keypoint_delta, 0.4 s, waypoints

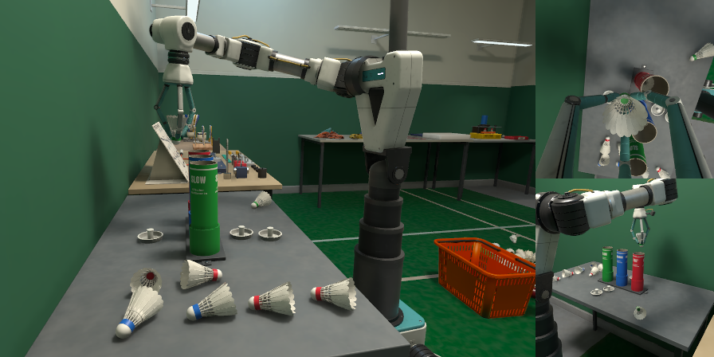R -273 80 1041, -8 100 6, 99 8 -12, 23, tips 0 -18 199, 15 9 198, -15 9 198. Base. Camera 374, 0 20 98, 100 -2 0

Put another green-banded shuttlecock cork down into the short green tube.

R577495345555506483526494501t500503499i496497499m504497498 B500500500
